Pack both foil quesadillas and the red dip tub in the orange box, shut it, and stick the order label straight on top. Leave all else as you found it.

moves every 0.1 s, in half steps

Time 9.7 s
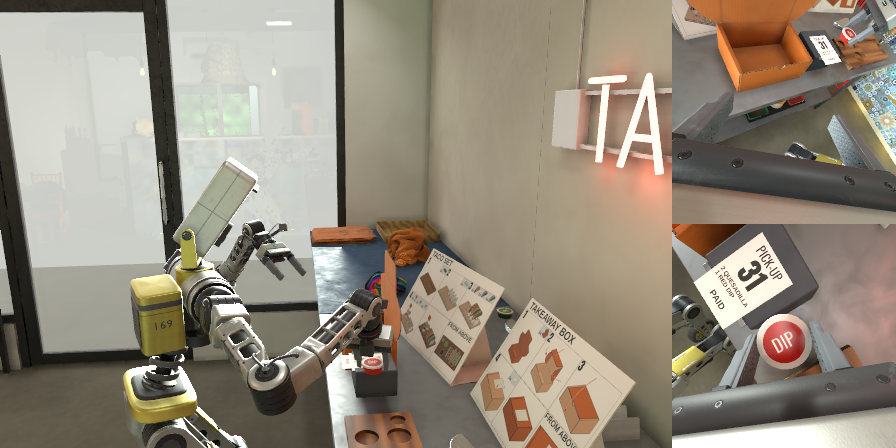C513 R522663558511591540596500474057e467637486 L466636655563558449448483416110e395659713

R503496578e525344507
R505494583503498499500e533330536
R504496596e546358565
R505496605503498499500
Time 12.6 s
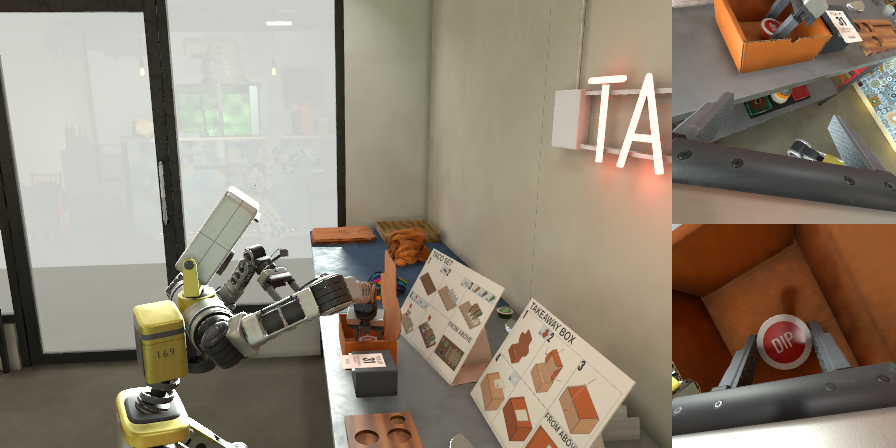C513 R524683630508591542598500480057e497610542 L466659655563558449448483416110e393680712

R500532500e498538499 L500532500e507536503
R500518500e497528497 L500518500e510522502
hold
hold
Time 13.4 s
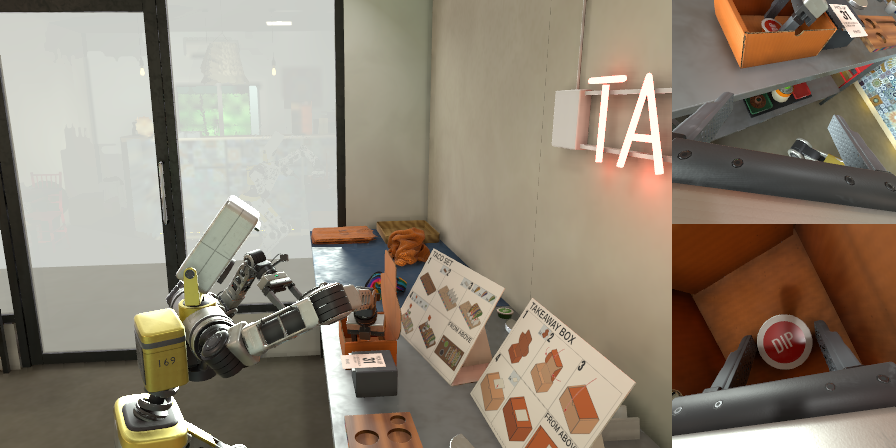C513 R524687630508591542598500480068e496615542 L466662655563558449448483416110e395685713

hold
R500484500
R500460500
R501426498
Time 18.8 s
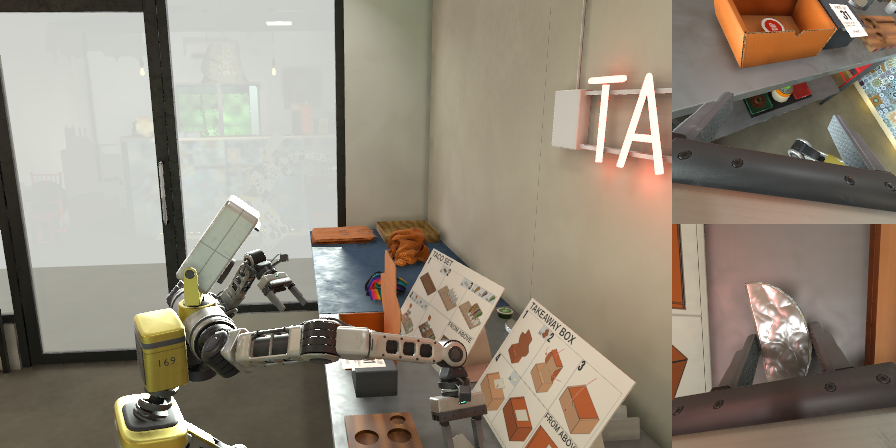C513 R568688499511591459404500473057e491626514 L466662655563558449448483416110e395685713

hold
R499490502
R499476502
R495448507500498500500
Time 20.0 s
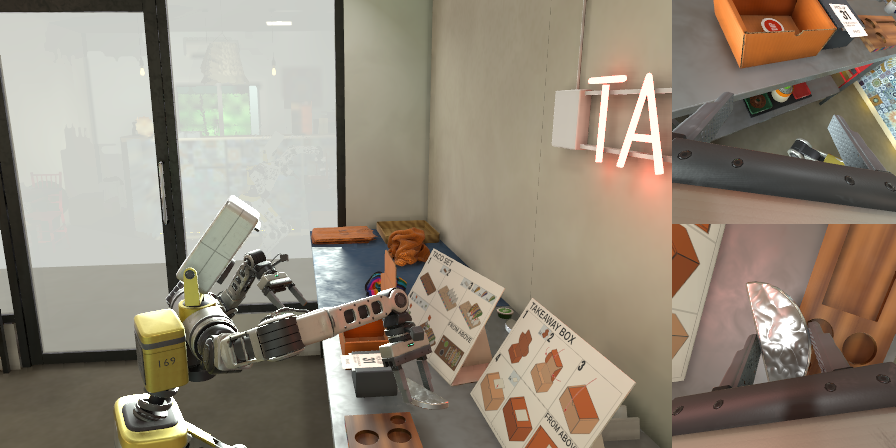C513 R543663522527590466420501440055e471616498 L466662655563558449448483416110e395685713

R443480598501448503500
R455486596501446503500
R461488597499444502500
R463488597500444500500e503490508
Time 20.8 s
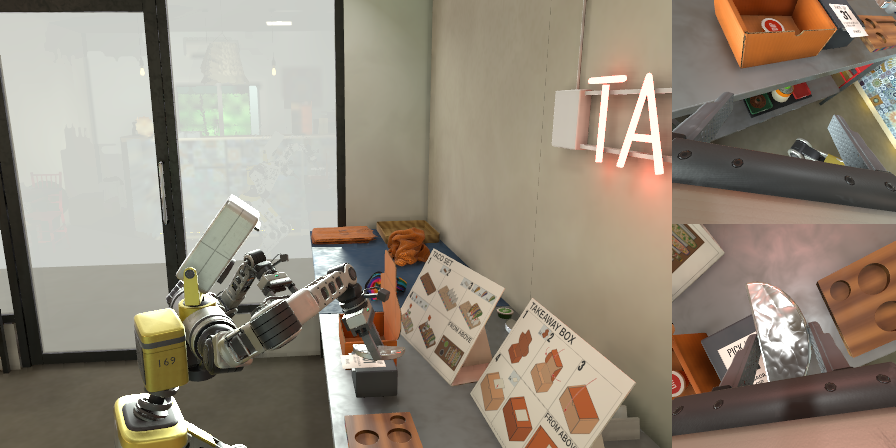C513 R525656562542590494488499401055e469609501 L466662655563558449448483416110e394685713

R466492596502444501500
R468492597500444500500
R473494599500444500500e522484538
R481498600501444503500
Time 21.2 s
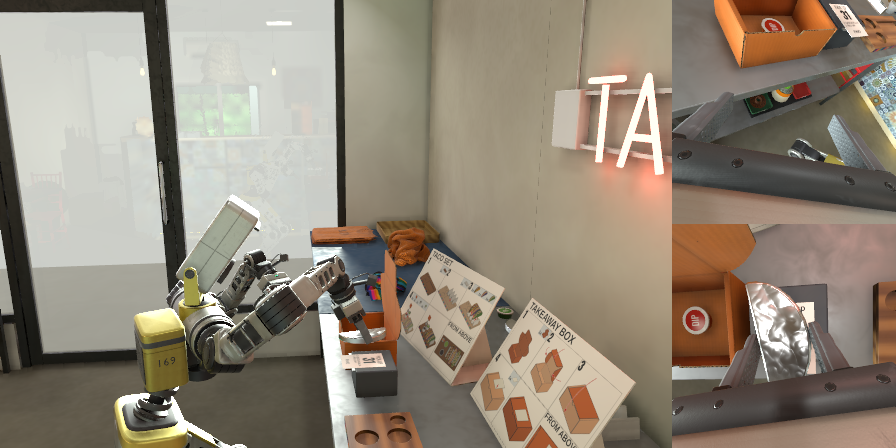C513 R519654582542590511528499404055e472605508 L466662655563558449448483416110e395685713

R489504603501444503500
R496508606502444501500
R506512609502444501500
R516516611502446501500
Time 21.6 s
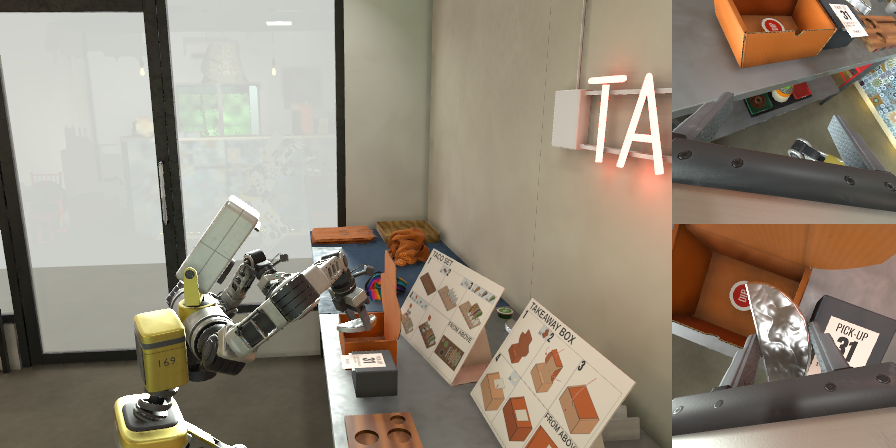C513 R518656604533591526564499423055e479602521 L466662655563558449448483416110e395685713

R526522612502446501500e556520579
R532526608502448501500
R533526587502458501500
R526518561504472501500
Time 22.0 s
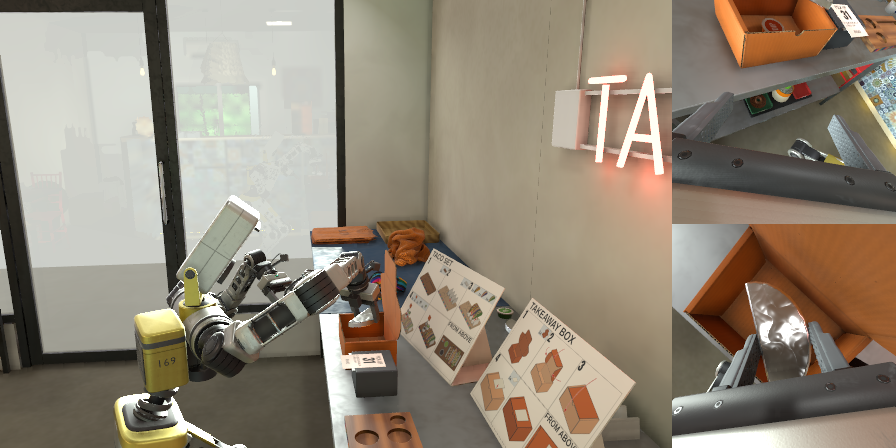C513 R524660625521591535587499450055e489606537 L466662655563558449448483416110e395685713

R514510531504486501500
hold
hold
hold
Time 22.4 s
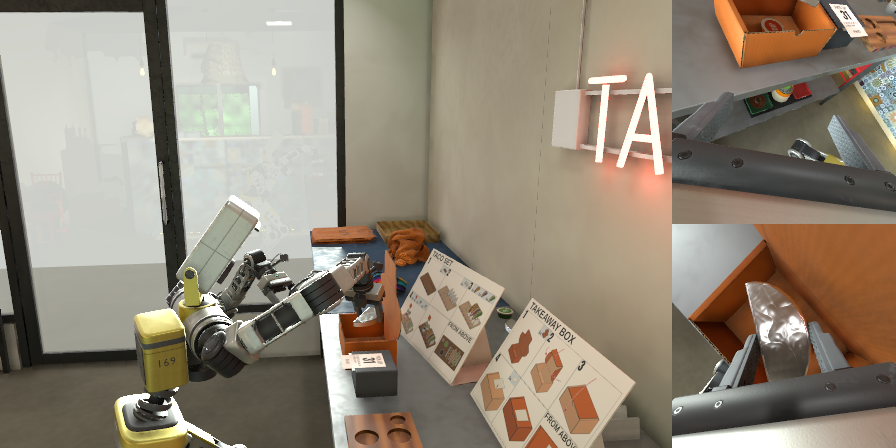C513 R525662629518591538590500456055e491608540 L466662655563558449448483416110e395685713

R502552501e513518499
R502600501e523532502
R500604500500500500500e519532505
R499570502e512522507
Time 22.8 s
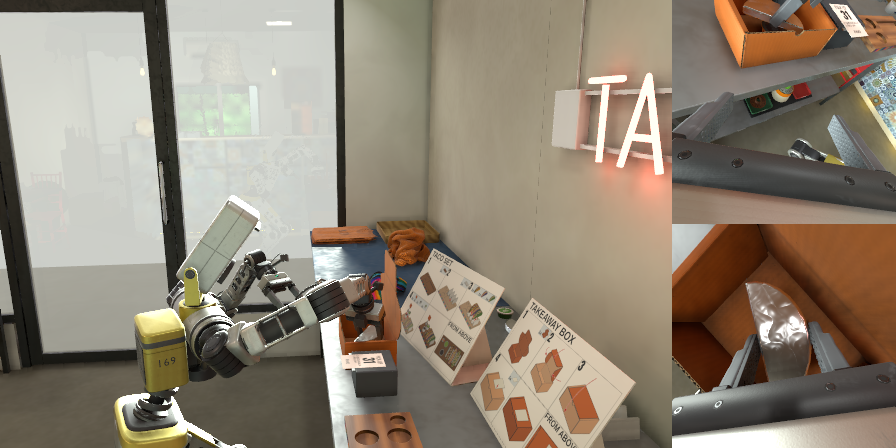C513 R526679629519591538590500456055e495613541 L466662655563558449448483416110e395685713

R498536499
hold
R500500500
hold
R500500500500500500512
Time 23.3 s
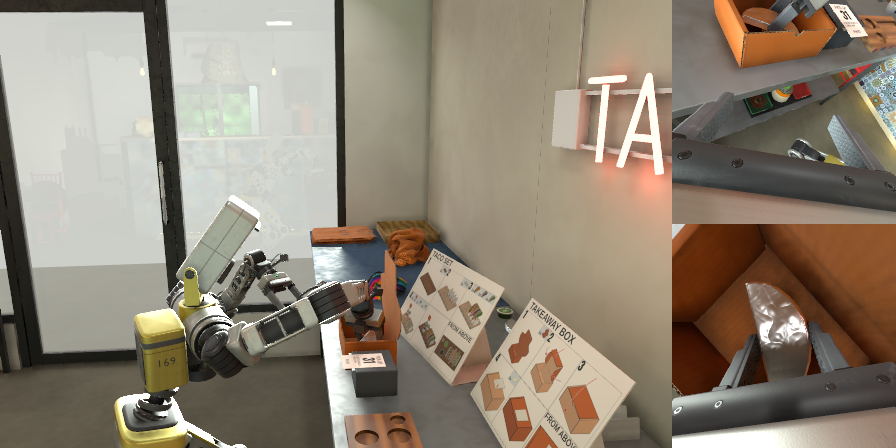C513 R526682629519590538590500456055e495614541 L466662655563558449448483416110e395685713

hold
hold
hold
R500496500
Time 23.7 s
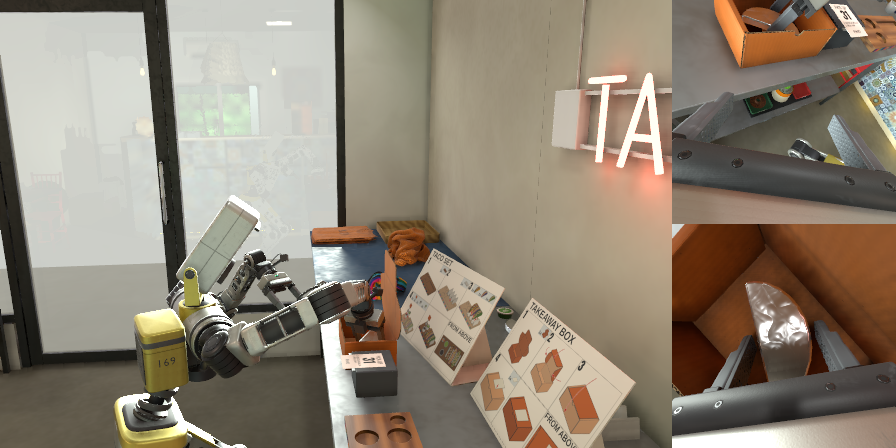C513 R525682629519590538590500456067e495614541 L466662655563558449448483416110e395685713

R500476500
R500452500
R495426490500506500500
R491416477501514498500
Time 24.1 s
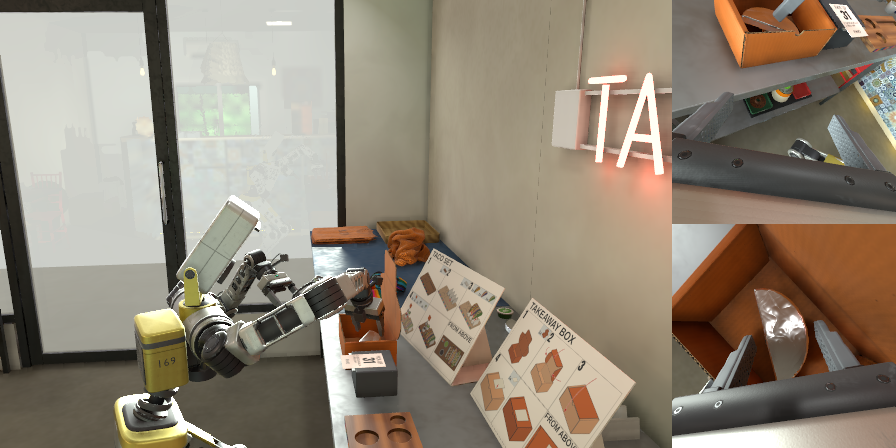C513 R525670628520590538588500453067e493611540 L466662655563558449448483416110e395685713

R481432454501528496500e473474453
R472458432502542494500e473484436
R468472421502548494500e464482433
R467474419503550493500e456478441
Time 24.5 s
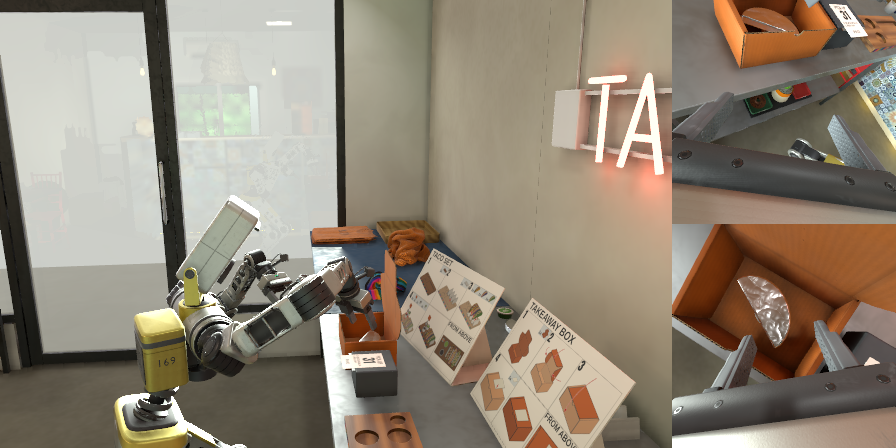C513 R520661616533589533573498432067e486606528 L466662655563558449448483416110e394685713

R467474419502550494500
R467474417502548494500
R467474419502548494500
R465474418502550494500
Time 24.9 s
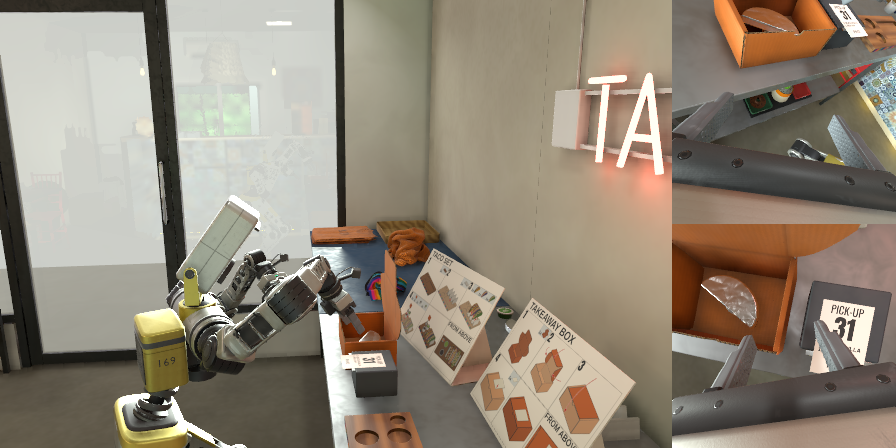C513 R512655596548586519540497409067e476602516 L466662655563558449448483416110e395685713

R465474416502550494500
R465474416502550494500e461500457
R464474416502550494500
R465474418502548494500
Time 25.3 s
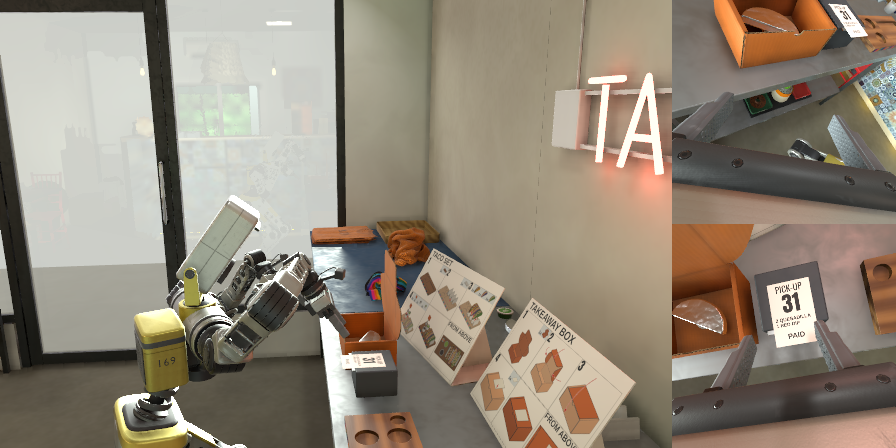C513 R504649578556583502505499400067e467602506 L466662655563558449448483416110e395685713

R470478433501540496500e459498474
R478486451501528498500e468496483
R488492474500516500500
hold
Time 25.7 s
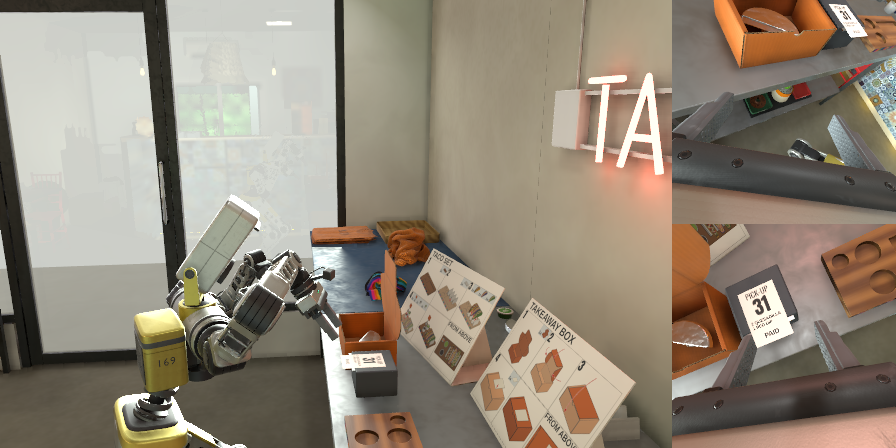C513 R500646570557582493487501401067e460602502 L466662655563558449448483416110e395685713

hold
R500502500498500499500
hold
hold
hold
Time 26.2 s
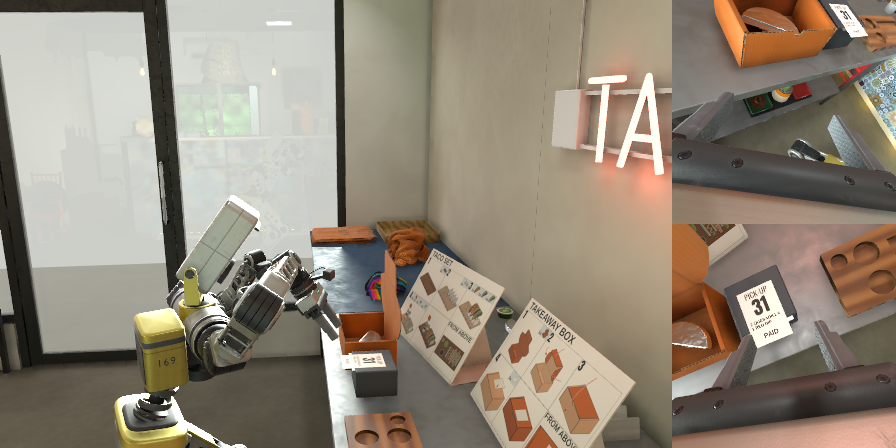C513 R500646570557582493487500401067e460602502 L466662655563558449448483416110e395685713

B500500503
B500500509
B501500516
B502500523
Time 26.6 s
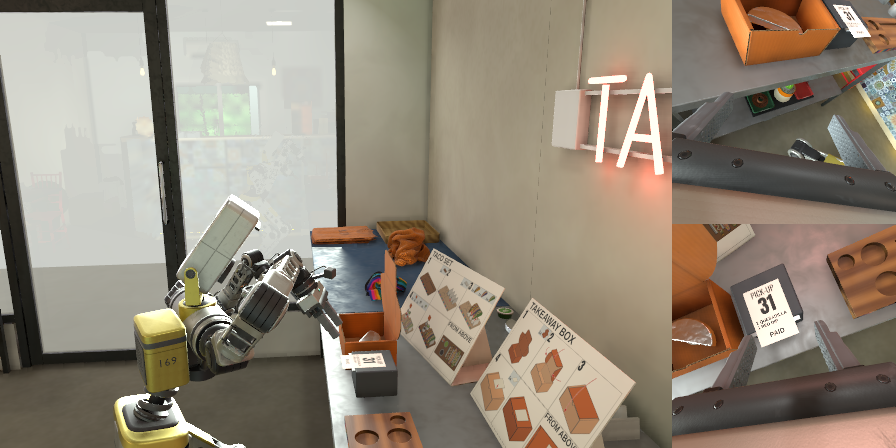C513 R501646572557582494490500401067e463602504 L464662657565558450450483415110e392685713

B502500529
R501500503 B503500536
B503500542
L499500502 B504500548
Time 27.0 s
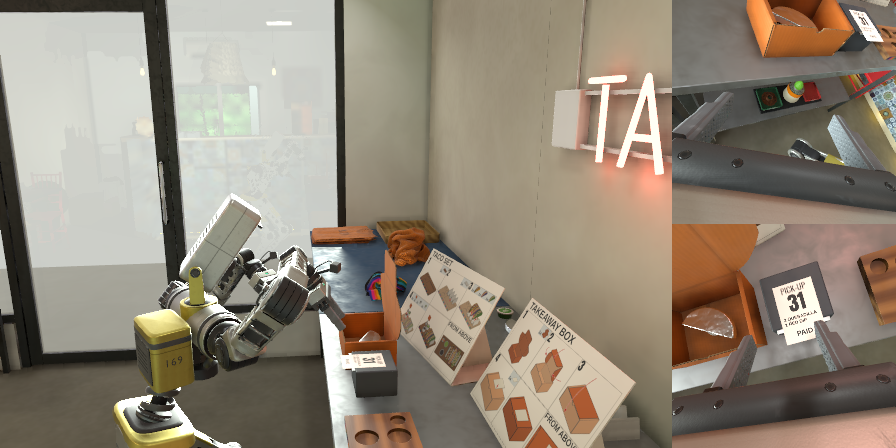C513 R504646584558582500500500400067e473601512 L458662664569558457459483410110e380685712

B504500553
B504500558
B505501563
B505501567
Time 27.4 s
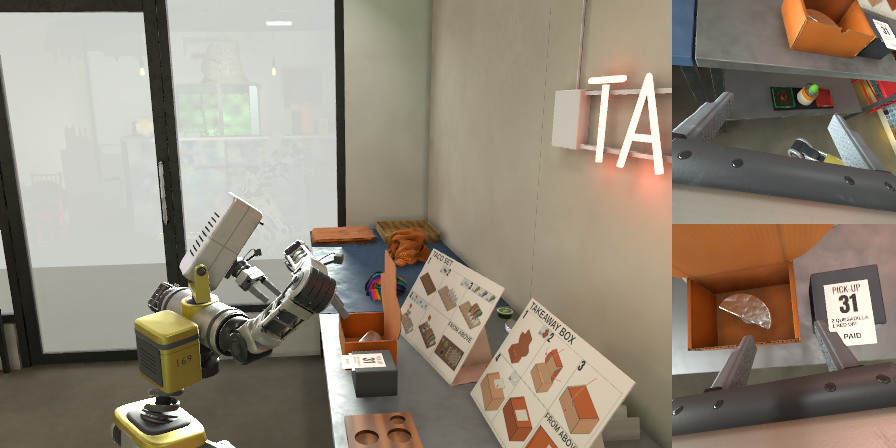C513 R505646604557582510517500401067e487601528 L447662675576558470475483405110e362685709

B505500571
B505500575
R500500500500498500500 L500500500 B506500578
B507501580
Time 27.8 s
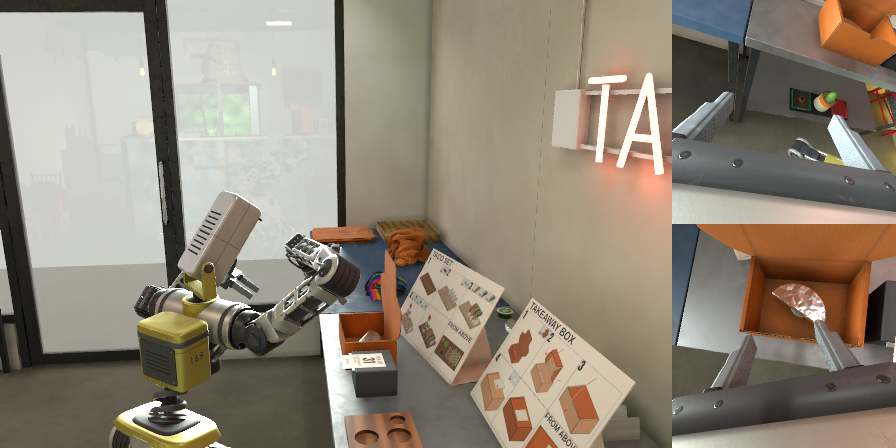C513 R501646633552582524542500409067e501601551 L427662688581558490500483401110e339685701

B507501582
B506501584
L498500499 B506500586
B506500586
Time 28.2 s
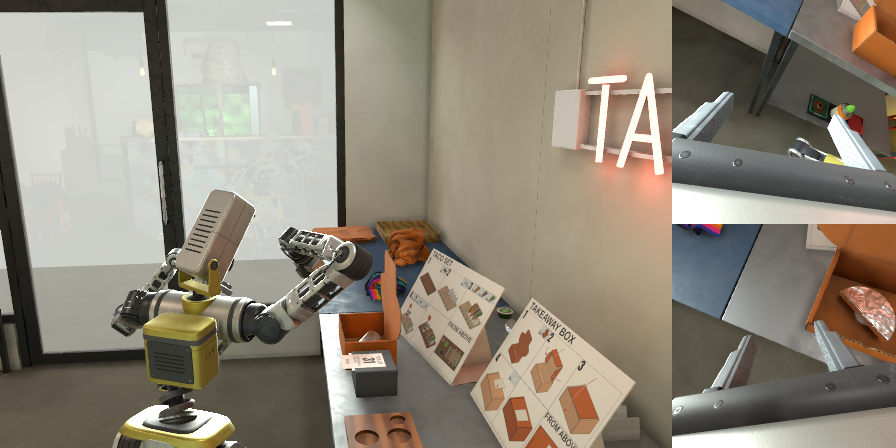C513 R490646661545582536563500423067e511601581 L404662694581558511525483405110e316685685

B506500586
B506501585
B507501584
B507500582
